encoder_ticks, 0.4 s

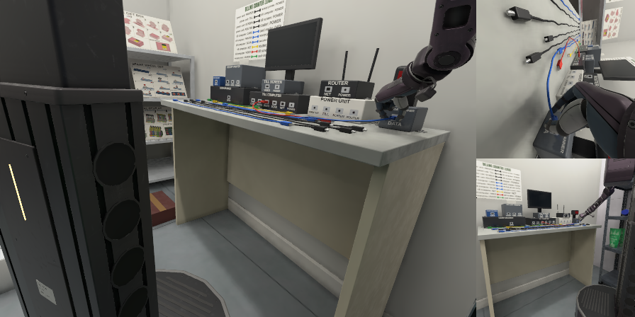R joints 3 72 -43 61 -3 32 13, 399 -521 887, 55 -32 -77, 50 87 0, 7, tips 13 24 105, 13 52 106, 5 36 62, -8 34 55, -18 32 50. Torso joints 811. Base. Camera -294 -380 939, 88 37 -31, 40 -91 6
2082,2872,1555,2741,2017,2415,2191,7,13,24,105,13,52,106,5,36,62,-8,34,55,-18,32,50,811,0,0,2048

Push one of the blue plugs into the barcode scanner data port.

2106,2865,1542,2723,1998,2423,2207,0,14,36,102,15,40,103,5,36,61,-8,33,55,-17,32,49,811,0,0,2048
